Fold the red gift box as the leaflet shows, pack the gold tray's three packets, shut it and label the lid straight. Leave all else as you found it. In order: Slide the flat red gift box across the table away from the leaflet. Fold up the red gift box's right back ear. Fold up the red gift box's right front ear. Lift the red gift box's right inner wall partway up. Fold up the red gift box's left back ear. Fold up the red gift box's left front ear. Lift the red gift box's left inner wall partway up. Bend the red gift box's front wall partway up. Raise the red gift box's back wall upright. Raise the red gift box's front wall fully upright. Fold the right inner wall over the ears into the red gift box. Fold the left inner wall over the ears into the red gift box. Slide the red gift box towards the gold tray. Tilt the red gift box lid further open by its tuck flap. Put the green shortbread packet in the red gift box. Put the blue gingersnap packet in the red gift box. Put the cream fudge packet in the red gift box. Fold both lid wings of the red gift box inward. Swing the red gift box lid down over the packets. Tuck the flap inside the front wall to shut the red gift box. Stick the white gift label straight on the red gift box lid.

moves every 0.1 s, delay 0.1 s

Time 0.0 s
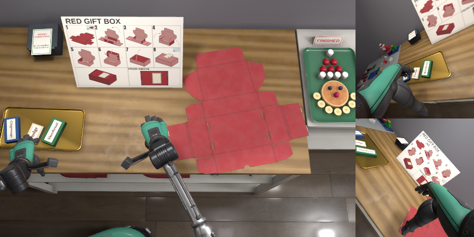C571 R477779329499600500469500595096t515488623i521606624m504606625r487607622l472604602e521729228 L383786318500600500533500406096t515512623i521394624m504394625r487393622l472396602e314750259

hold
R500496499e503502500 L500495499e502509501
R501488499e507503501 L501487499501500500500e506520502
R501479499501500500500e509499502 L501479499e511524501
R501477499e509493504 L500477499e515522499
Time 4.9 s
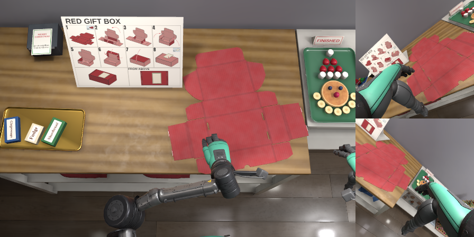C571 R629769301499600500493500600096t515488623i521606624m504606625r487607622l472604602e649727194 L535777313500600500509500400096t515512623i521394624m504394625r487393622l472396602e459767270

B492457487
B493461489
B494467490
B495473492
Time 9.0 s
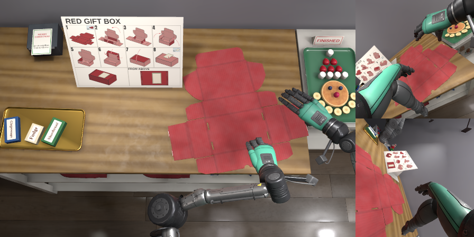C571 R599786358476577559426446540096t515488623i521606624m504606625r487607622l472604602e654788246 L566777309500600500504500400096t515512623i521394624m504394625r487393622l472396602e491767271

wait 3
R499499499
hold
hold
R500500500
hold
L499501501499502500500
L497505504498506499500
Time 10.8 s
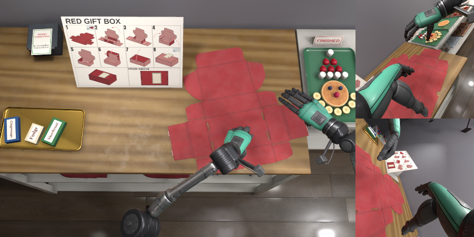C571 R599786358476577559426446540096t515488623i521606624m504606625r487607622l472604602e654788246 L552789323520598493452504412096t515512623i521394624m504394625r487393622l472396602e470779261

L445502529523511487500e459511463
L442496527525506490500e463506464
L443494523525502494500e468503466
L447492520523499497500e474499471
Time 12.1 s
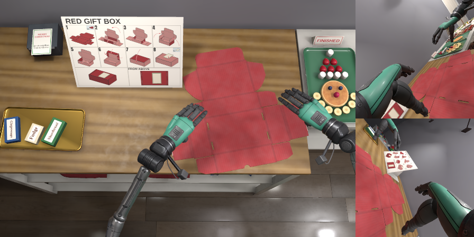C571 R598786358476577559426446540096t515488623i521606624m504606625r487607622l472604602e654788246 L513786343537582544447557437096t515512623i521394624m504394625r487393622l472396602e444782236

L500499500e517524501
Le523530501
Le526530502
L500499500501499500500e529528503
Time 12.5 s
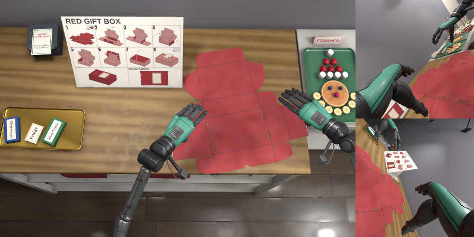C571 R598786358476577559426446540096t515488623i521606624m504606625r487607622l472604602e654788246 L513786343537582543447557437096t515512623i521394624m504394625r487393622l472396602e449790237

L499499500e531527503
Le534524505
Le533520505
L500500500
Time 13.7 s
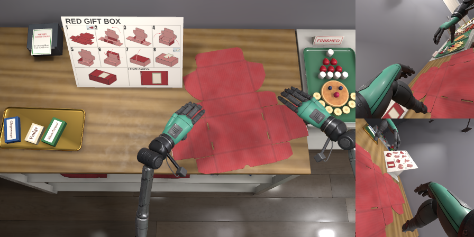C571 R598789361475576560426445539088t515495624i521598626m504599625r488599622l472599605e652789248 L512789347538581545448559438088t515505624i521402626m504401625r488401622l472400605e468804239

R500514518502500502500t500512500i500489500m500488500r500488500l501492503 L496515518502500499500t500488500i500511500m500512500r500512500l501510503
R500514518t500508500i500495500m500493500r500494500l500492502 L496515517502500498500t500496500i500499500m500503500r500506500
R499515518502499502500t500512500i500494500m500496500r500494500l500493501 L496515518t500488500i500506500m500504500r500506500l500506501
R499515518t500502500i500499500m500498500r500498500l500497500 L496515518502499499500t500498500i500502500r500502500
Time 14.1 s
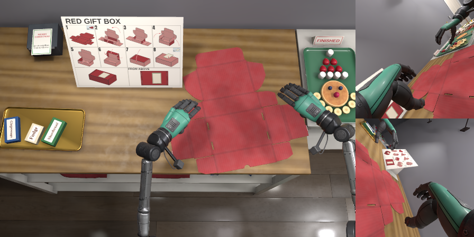C571 R598796369473575561427443538063t515508624i521586626m504587625r488587622l472588609e646790252 L511795354540579546449561440068t515494624i521411626m504412625r488413622l473412609e471803242

R499515518502500501500t500505500i500497500m500498500r500496500l500498500 L496515518502499499500t500497500m500505500r500503500l500502500
R500515518502500501500t501519497i500489499m500493499r500498500 L495516517502500499500t500497500i500501500m500501500r500502500
R500517517t500501500i500499500m500499500 L496518515t501480497i500510499m500504499
R500520515501500501500t500494500i500501500m500499500 L497521514501500499500t499500500i500501500m500502500
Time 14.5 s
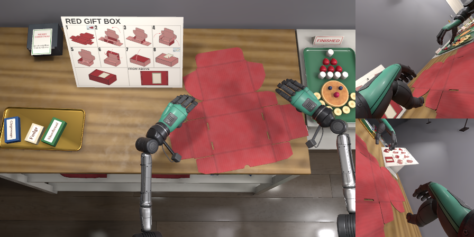C571 R597802376470573562428440535043t516522624i521578625m504582625r488583622l472585609e639790257 L509802362541578548450563441056t515487625i521415626m504415625r488417622l473415609e474802245

R499524513 L497525513t500506500i501500500
R499526512i500501500 L498527511i500497500
R499523508 L498523507t500504500
R500518504 L499517503
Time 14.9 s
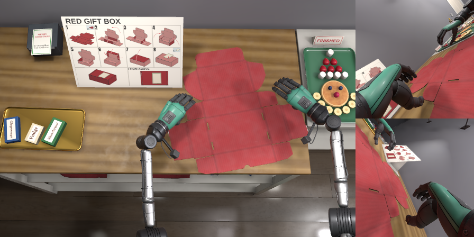C571 R596812381470572562428440535055t515512624i521582625m504583625r488583622l472585609e631788262 L508812367542577549450564441056t515488624i521418625m504417625r488417622l473415609e478801248

R501513501 L499513501
R501510500 L500511500
R500506500 Lt500501500
hold
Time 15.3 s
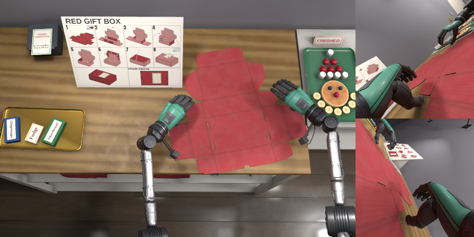C571 R596818381470572562428440535055t515512624i521582625m504583625r488583622l472585609e628787263 L508816367541577549451564441053t515485624i521417625m504417625r488417622l473415609e479801249

L501505500t500505500
Lt500506501
hold
Lt500508501
R501501502
Lt500509500
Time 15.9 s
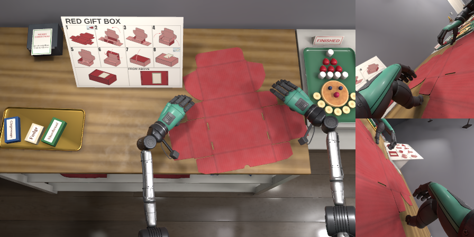C571 R596818382470572562428440535055t515512624i521582625m504583625r488583622l472585609e628787263 L508816367541577549450564441052t515485624i521417625m504417625r488417622l473415609e479801248

Lt500510500
Lt500511500
hold
Lt500512500
R500502501 L500504500
R500504501 L500503500t500513500
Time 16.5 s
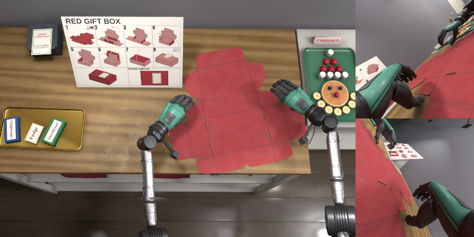C571 R596818382470572562428440535055t515512624i521582625m504583625r488583622l472585609e627787264 L508816367541577549450564441053t515486624i521417625m504417625r488417622l473415609e479801249

R500504501 L500502500
Lt500513500
hold
Rt500497501 Lt500512499
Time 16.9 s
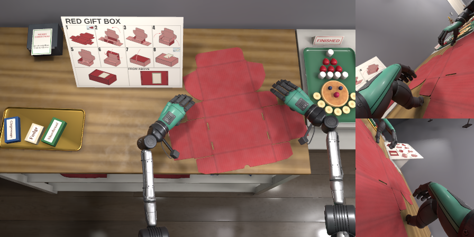C571 R596819382470572562428440535054t515513624i521582625m504583625r488583622l472585609e627786264 L508816367541577549450564441056t515488625i521417625m504417625r488417622l473415609e479801249

Lt500512499
R498502499 L502504498
R496504495t500497500 L506504496
R495505490499500501500t501497500 L507504492
R496504483498500502500t503496500 L506504489499502500500
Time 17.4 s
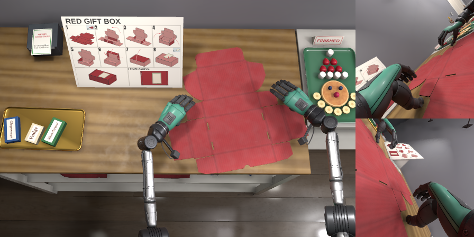C571 R596819381470572562428440535054t513513625i521582625m504583625r488583622l472585609e627788263 L509816367541577549451564442057t513490624i521417625m504417625r488417622l473415609e479802248

R498503479496500503500 L504504486499503500500t504510500
R500503476495499504500t505494500 L503504485499503500500
R500503475495499505500t506494500e519514479 L501504484500503500500t505509500
R500503474495499505500t506493500 L500504484500504500500
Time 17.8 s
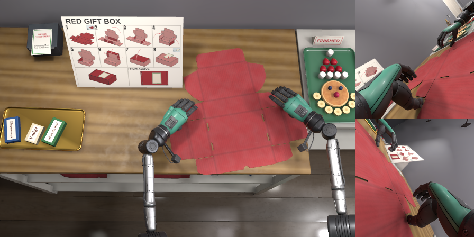C571 R595819374468573560430439537053t512514624i521582625m504583625r488583622l472585609e633795256 L511815362542577548449564443058t513490624i521417625m504417625r488417622l473415609e478804244

R500504474494499505500t506492500 L500504483499504500500t505509500
R500504474494499504500t506492500 L501504484499504499500t504509500
R500504474494499504500t506491500 L501504484499504499500
R500504474494499505500t506490500 L501504484499504500500t503508500
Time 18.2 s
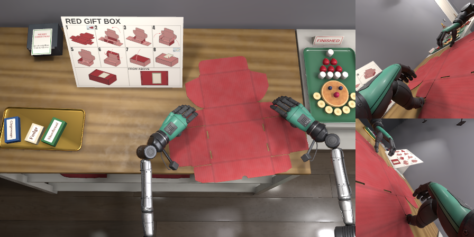C571 R595819364463575555434437541052t514515624i521582625m504583625r488583622l472585609e640799247 L510815356545577546446564446058t515490624i521417625m504417625r488417622l473415609e476807240

R500504474494499505500t506489500 L500504484499503500500
R500505474494499505500 L501504484499504500500
R500505474494499504500t505488501 L501504484499504500500t502508500
R500505474494499504500 L500504484499504500500t502508500
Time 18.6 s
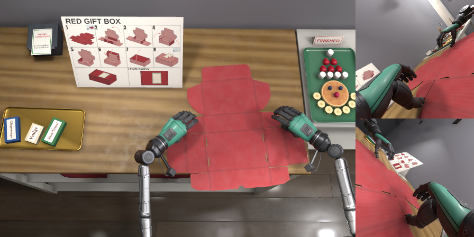C571 R596818354458576550438436545053t516514624i521582625m504583625r488583622l472585609e646802239 L510816350547577544443564448057t516489624i521417625m504417625r488417622l473415609e474808236

R501505474494499504500t505487501 L501504484499504500500
R500506474494499505500 L501504484500504499500t502508500
R500506480495499504500t505486500 L501503487
R499506489t505485500 L501504492499501500500
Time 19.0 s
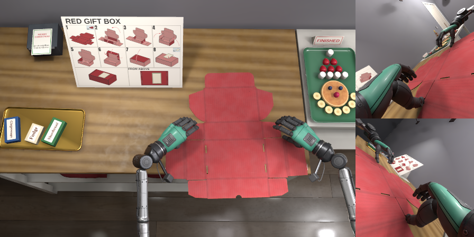C571 R596818343453576545441436549053t515514625i521582625m504583625r488583622l472585609e651803231 L510816344549577541441564451057t515489625i521417625m504417625r488417622l473415609e472810232

hold
Rt504484499 Lt502507499
R499507499
R501505503499495501500t504484499 L501494503496498504500
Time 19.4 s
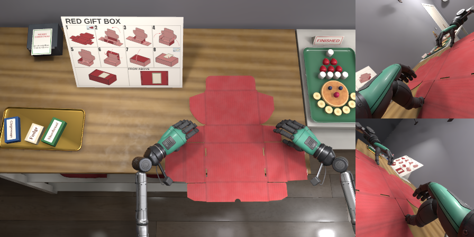C571 R596818341452576543442436550054t516513625i521582625m504583625r488583622l472585609e652803229 L510816342549577541441564451056t515489624i521417625m504417625r488417622l473415609e472810231

R505501510500486502500 L500476508489493512500t502507500
R508498519501480503500t502483499 L506469499486494517500t501503500
R509498527502480503500 L518480475487501519500t499495501
R506499523502486503500t494489499 L530496453488508518500t498494501
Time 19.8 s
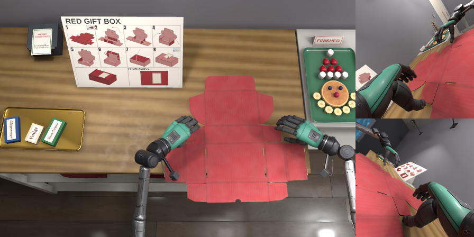C571 R597817345442575533435433537061t523506624i521582625m504583625r488583622l472585609e648801238 L511808341533589531434545440062t517495624i521417625m504417625r488417622l473415609e467805235

R502501512501493501500t493492499 L534501445488511517500
Rt492495499 L535501444488511517500
Rt492498499 L536501444488511518500
Rt493500500 L537502445488512518500
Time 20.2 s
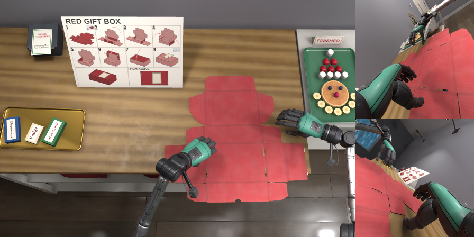C571 R598816349438573527433432530064t518503624i521582625m504583625r488583622l472585609e642796250 L523808318511598514418517445057t515489625i521417625m504417625r488417622l473415609e462803235

Rt494502500 L537503445487512517500
Rt496503500 L538503445487512517500e519498520
Rt498503499 L539503445487512517500e525498523
Rt500503500 L532506456490510514500e517493521
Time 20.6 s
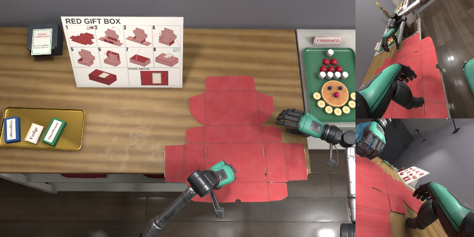C571 R598817349438574527433432530060t512507624i521582625m504583625r488583622l472585609e642796250 L537810295487599497410487459057t515489625i521417625m504417625r488417622l473415609e465801240

Rt501503500 L519512473494506509500e505493511
Rt503503501 L508518488e499499500
L502521496498501500500
L500522499
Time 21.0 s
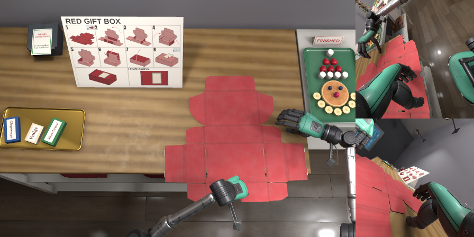C571 R598817350438573527433432530056t514511624i521582625m504583625r488583622l472585609e642796250 L544815285475596492410474466057t515489625i521417625m504417625r488417622l473415609e469799245

L500522500
L501517499
L500509499
R495500500
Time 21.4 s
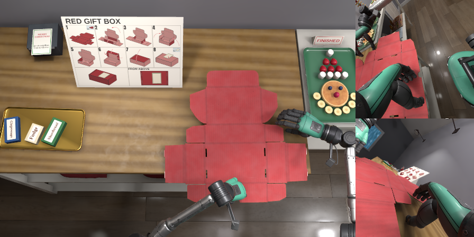C571 R598817349438573528433432530056t515512624i521582625m504583625r488583622l472585609e642796250 L544823285476597491409474467057t515489625i521417625m504418625r488418621l473415609e468802242

R487500500
R480500500
R477500499e496503499
R482501499e498502499 L500495500r499498500
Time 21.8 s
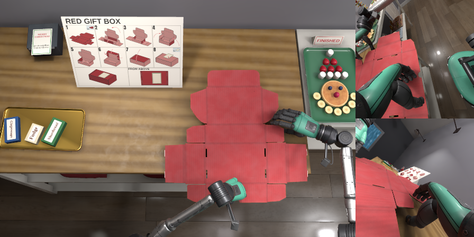C571 R592817350438573528433432530055t515512624i521582625m504583625r488583622l472585609e641797250 L544823285476597491409474467057t515489625i521417625m504418625r488418621l473415609e468802241

R491501499 L500486500
L500478502
R500499500 L500476505500500499500
L498482519501501496500r500501500
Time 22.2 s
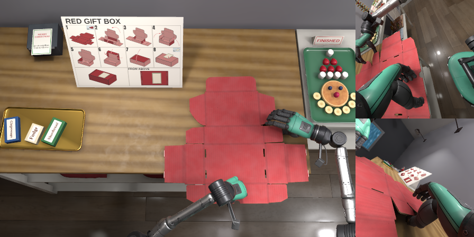C571 R589817349438573528433432530056t515511624i521582625m504583625r488583622l472585609e640797249 L544817285476597491409474467057t515489625i521417625m504418625r487416621l473415609e469800243

L496492540503503491500
L494499557505505487500
L493503563505505485500
L494505555505504487500
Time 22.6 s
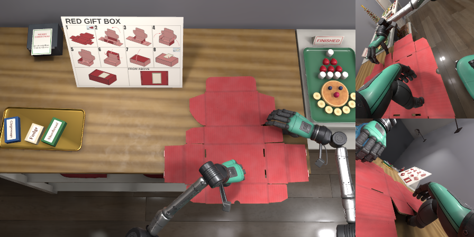C571 R589817349438573528433432530056t515511624i521582625m504583625r488583622l472585609e640797249 L543814302489599496405488471057t515489625i521417625m504418625r487417621l473415609e470798247

L496508541504503490500
L498511524503502494500
L499514510
L499516502
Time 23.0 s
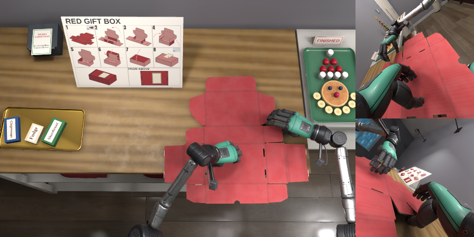C571 R589817350438573528433432530056t515511624i521582625m504583625r488583622l472585609e640797249 L542817317501600500403501474057t515489625i521417625m504418625r487417621l473415609e473797250

L500517499
L500514499
Lt500499500
hold
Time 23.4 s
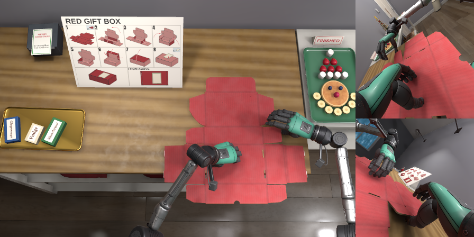C571 R589817349438573528433432530056t515511624i521582625m504583625r488583622l472585609e640797249 L542820317501600501403501474058t514490624i521417625m504417625r487417621l473415609e473798249

Lt501498500
hold
Lt501497500
hold
R499500502t501501500
Lt501496500i500501500
hold
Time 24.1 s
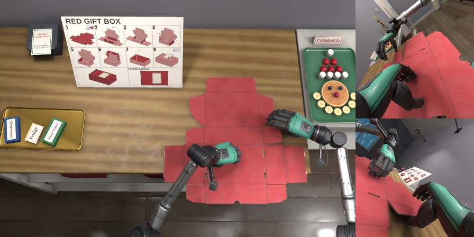C571 R589817349438573528433432530056t515511624i521582625m504583625r488583622l472585609e640797249 L542820317501600501403501474058t514490624i521417625m504417625r487417621l473415609e473798249

Lm499501500
Lt502495501
R499499501
R493492498499504497500
R486485494497508495500 Lt502495501
R479480494
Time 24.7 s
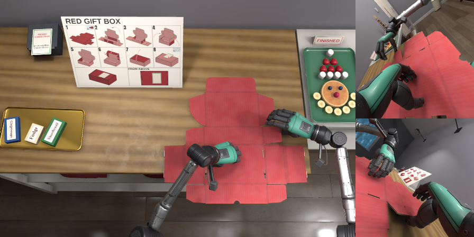C571 R588816349439574529433433531056t515511624i521582625m504583625r488583622l472585609e641798248 L542820318500600500403500474057t515490624i521418625m503418625r487417621l473415609e473798249

R475481497499503499500 Li500501501m501500501
R471486501 Lt501494500m501500500
R468494501t502501500
R468503501t503502500 Lt501494500m500499500
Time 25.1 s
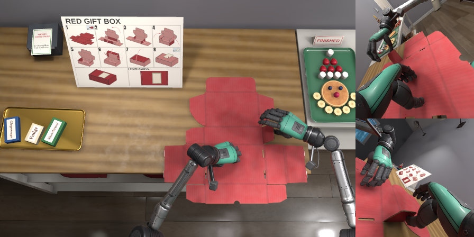C571 R579808348444577531433436537056t514511624i521582625m504583625r488583622l472585609e643798247 L542820318500600501403500474057t515490625i521418626m504418625r487417621l473415609e473798249

R470511501
R477515502 Li499501500
R484517502
R491517502 Li500501499
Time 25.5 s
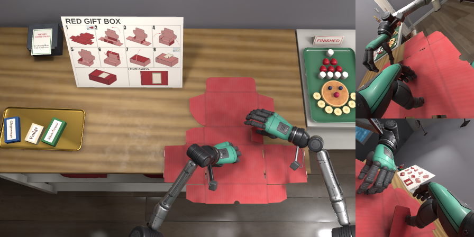C571 R567811348444577531432436537056t516512624i521582625m504583625r488583622l472585609e637800248 L542820318501600501403501474057t515489625i521418626m504418625r487417621l473415609e473798249

R495516502 Li500501499
R497510502 Lt502494500
R500501501t500499500
R509481501t500497500 Li500499500
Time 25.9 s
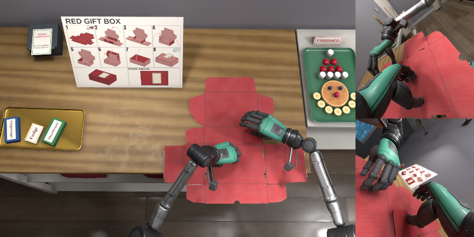C571 R565815348444577531433436537053t516514624i521582625m504583625r488583622l472585609e635801248 L542820318500600501403500474056t515489625i521419625m504417625r487417621l473415609e473798249

R521460501e521486503
R536453498500499500500e528483500
R543465490500498500500t499499500e529487493 Lm500501500
R538485472500495500500e530498478
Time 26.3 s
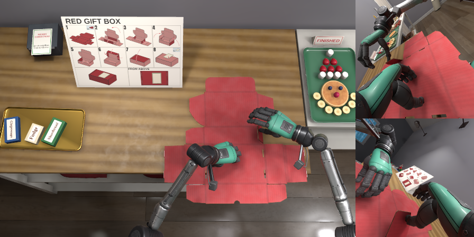C571 R572803347444577531432436536055t516512624i521582625m504583625r488583622l472585609e642797248 L542820318500600501403500474056t515489624i521418625m504417625r487417621l473415609e473798249

R527503452499492500500e530506465
R520514440499489500500e529508457
R518514438499488500500
R518514439499488500500 Lt501494500
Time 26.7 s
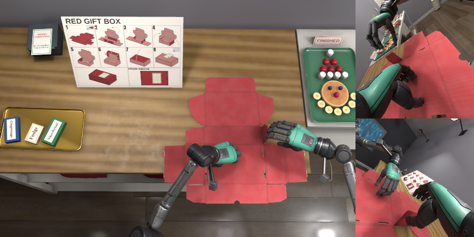C571 R585801330441577526429436530056t515511624i521582625m504583625r488583622l472585609e654798236 L542820318500600501403500474056t515489624i521418625m504417625r487417621l473415609e473798249

R518514439499489500500 Li500500501
R518515440499489500500
R517517443499489500500
R513523457499491500500
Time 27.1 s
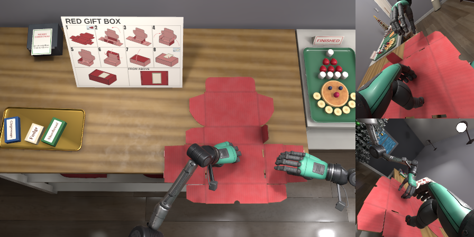C571 R593806305438577517426436520056t515511624i521582625m504583625r488583622l472585609e663798216 L542820318500600501403501474056t515489624i521418626m504418625r487417621l473415609e473798249

R508530472e502502475
R503536486e497505485
R498536494499499500500e493508492 Li501499500
R489526500e491509500
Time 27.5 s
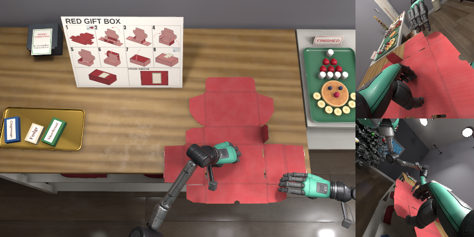C571 R597817291437577513425436514056t515511624i521582625m504583625r488583622l472585609e664799204 L542820318501600501403501474056t515489624i521418626m504418625r487417621l473415609e473798249

R481514502e493507504 Li501499499
R477506502500500500500e494506505 Lt501494500
R477502502
R485501501
